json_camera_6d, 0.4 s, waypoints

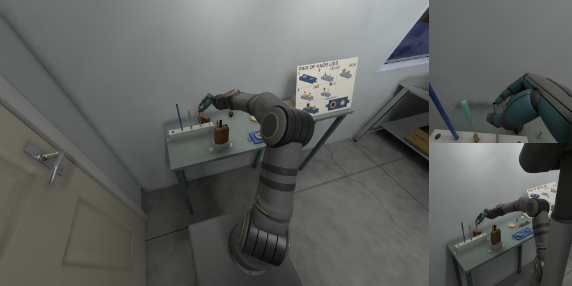R -70 -169 786, -72 46 52, -2 -77 64, 10, tips 12 23 104, 13 56 106, 5 36 62. Camera 1450, 0 -64 -77
{"arm": {"position": [-0.070, -0.169, 0.786], "rotation": [-0.689, -0.453, -0.565, -0.023, -0.767, 0.642], "gripper": 0.010, "thumb": [0.012, 0.023, 0.104], "index": [0.013, 0.056, 0.106], "middle": [0.005, 0.036, 0.062]}}

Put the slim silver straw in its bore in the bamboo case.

{"arm": {"position": [-0.070, -0.168, 0.786], "rotation": [-0.689, -0.453, -0.565, -0.023, -0.766, 0.642], "gripper": 0.003, "thumb": [0.013, 0.028, 0.104], "index": [0.014, 0.049, 0.106], "middle": [0.005, 0.037, 0.062]}}
